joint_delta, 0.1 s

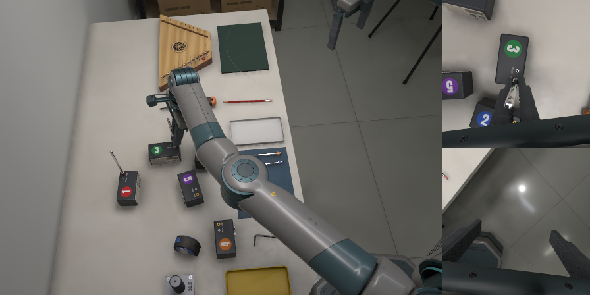R joints 97 39 -82 70 -89 104 -148, 721 -335 212, 0 0 -100, 0 -100 0, 128. L joints 90 12 -96 32 82 -87 -87, 847 276 73, 7 22 -97, 96 -29 0, 9. Torso joints 629. Camera 228 550 1126, 41 -30 -86, -64 -77 -4

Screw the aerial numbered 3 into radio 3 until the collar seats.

R500499500498500500499500 L505562490625504544364491
